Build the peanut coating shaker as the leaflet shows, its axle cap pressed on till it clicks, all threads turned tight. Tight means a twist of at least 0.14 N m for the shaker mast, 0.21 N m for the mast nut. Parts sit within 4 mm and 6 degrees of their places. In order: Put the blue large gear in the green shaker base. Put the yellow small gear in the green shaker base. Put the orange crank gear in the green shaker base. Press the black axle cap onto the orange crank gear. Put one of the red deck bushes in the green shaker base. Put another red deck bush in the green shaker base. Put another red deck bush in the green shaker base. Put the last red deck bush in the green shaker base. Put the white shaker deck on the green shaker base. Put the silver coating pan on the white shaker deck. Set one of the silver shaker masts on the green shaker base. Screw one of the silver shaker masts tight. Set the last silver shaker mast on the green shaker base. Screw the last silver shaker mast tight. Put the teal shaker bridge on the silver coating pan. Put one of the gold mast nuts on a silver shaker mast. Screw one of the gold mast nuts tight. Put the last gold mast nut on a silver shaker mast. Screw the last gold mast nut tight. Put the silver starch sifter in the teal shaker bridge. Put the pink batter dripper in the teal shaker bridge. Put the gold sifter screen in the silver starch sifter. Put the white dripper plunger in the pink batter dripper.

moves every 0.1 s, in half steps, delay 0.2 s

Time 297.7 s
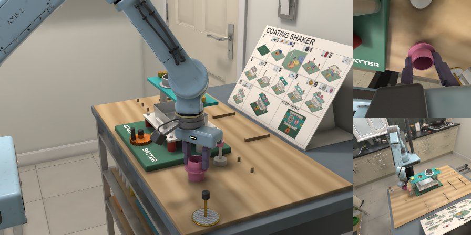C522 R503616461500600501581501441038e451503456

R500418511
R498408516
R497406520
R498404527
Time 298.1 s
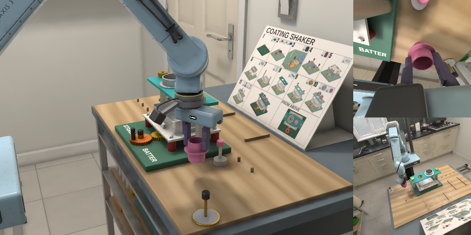C522 R503602462500600501581500442038e444496455

R498408535500502500500
R497414545
R495426558
R493440571
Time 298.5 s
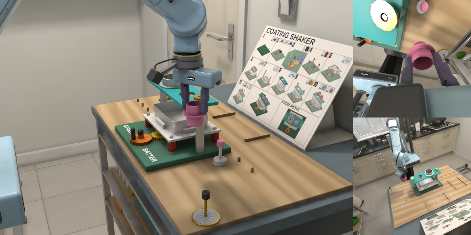C522 R502582467500600501581500441038e434488456

R493462579
R493484588
R492506589
R493522585
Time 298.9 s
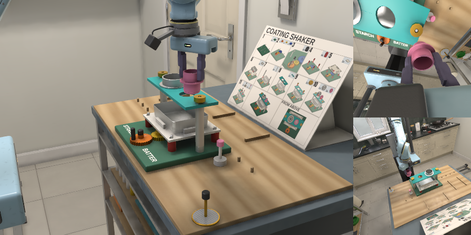C522 R501569482500600501581500441038e429486461

R494530568
R495528549
R497520531
R500508514
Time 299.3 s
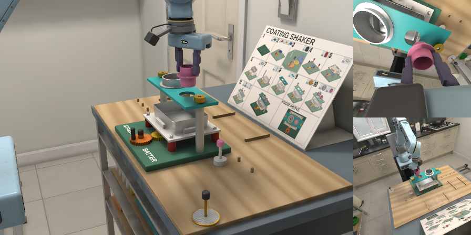C522 R499572499500600501581500441038e431490469

hold
hold
hold
R499512496
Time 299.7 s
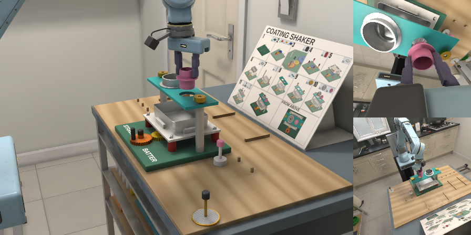C522 R499575504500600501581501441038e432491471

R499522496499498501500
R499522499
R500518500
R500518500
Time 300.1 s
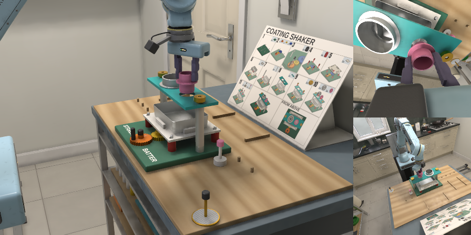C522 R499578503499600500581501442038e433492472

R500522500
R500524500
R500522500e504506510
R500518500
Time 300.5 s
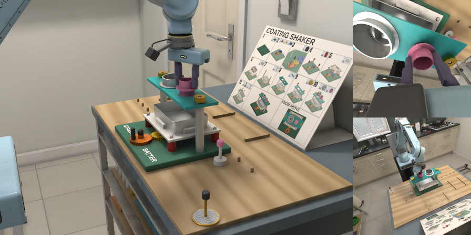C522 R498582503499600500581501442038e434493472

R499512501
R501506499
hold
hold
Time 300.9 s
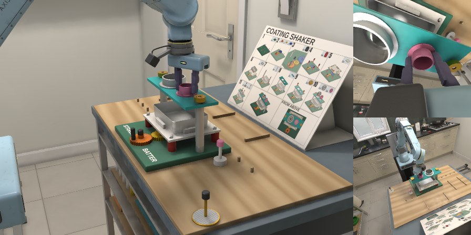C522 R498585503499600500581501442038e435494474

hold
R499502499500500500512
hold
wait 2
R499498501
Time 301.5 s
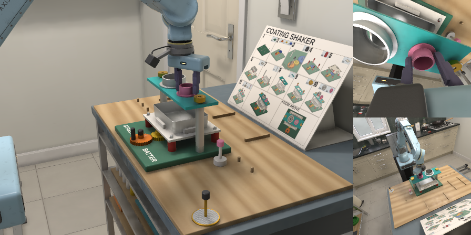C522 R498586503500600501581501442047e435494474

R497492503
R497480503
R500466500
R502460487
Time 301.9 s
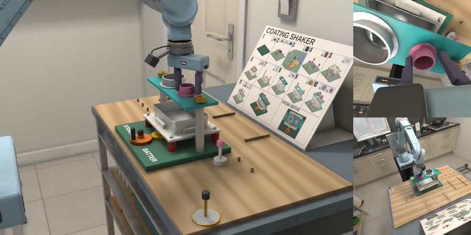C522 R498585503499600501581501442050e435494474

R503462469
R506474444
R508490419
R513506401
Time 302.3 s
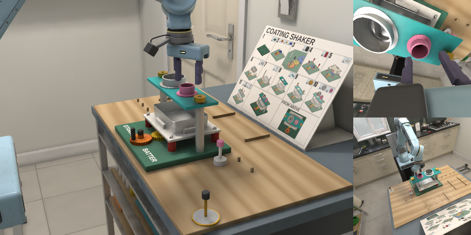C522 R498577501500600500581501442050e432491471

R513518395
R511526394
R510530398
R511534397
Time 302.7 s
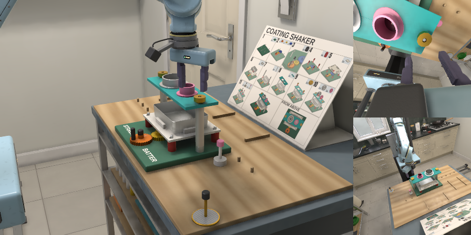C522 R501578481500600501581501442050e432488462

R513538398
R511540403
R508544403
R511546403
